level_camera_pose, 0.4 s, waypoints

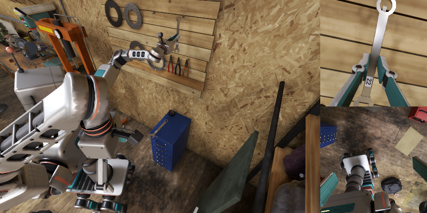R -142 435 207, 0 100 0, -7 0 -100, 144. L 107 382 1111, 56 -13 82, 82 0 -57, 18. Camera 1879, -2 69 72, 100 3 0
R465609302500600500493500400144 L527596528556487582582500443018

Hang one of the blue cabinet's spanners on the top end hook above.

R464609302500600500493500400144 L531595533556487582582500443000
